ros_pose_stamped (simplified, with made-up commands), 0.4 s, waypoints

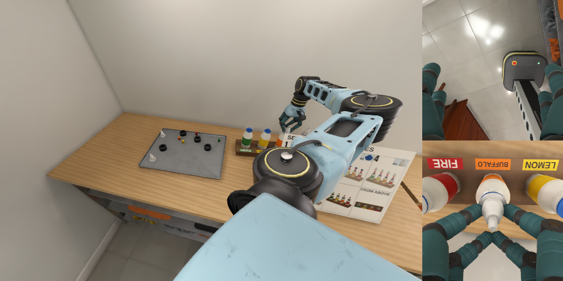R 112 -756 167, 0 0 -100, 85 52 0, 19, tips 19 -17 131, 19 18 131, -19 5 131, -19 -7 130. L 454 342 265, 0 0 -100, 0 -100 0, 112, tips 19 66 131, 19 -66 131, -19 -66 131, -19 66 131. Base. Head -54 44. Camera 99 -67 625, 42 -58 -70, -81 -58 0
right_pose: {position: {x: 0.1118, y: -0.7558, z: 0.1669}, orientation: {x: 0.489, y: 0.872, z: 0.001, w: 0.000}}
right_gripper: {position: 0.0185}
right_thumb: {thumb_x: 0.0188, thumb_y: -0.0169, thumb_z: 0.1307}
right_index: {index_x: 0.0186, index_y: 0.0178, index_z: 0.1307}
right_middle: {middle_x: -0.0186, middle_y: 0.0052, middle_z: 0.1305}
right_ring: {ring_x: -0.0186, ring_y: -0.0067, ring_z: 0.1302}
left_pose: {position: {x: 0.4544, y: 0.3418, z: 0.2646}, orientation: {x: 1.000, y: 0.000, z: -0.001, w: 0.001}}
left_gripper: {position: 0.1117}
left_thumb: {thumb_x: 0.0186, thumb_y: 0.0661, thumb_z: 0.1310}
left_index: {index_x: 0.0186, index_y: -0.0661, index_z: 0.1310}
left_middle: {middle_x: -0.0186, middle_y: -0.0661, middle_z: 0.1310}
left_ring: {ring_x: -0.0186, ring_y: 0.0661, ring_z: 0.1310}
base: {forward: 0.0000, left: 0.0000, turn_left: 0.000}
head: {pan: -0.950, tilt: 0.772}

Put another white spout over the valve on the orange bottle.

right_pose: {position: {x: 0.1118, y: -0.7558, z: 0.1809}, orientation: {x: 0.486, y: 0.874, z: 0.000, w: 0.000}}
right_gripper: {position: 0.0378}
right_thumb: {thumb_x: 0.0185, thumb_y: -0.0274, thumb_z: 0.1308}
right_index: {index_x: 0.0186, index_y: 0.0286, index_z: 0.1307}
right_middle: {middle_x: -0.0186, middle_y: 0.0224, middle_z: 0.1308}
right_ring: {ring_x: -0.0186, ring_y: -0.0225, ring_z: 0.1304}
left_pose: {position: {x: 0.4544, y: 0.3419, z: 0.2646}, orientation: {x: 1.000, y: 0.000, z: -0.001, w: 0.001}}
base: {forward: 0.0005, left: 0.0003, turn_left: 0.000}
head: {pan: -0.948, tilt: 0.772}
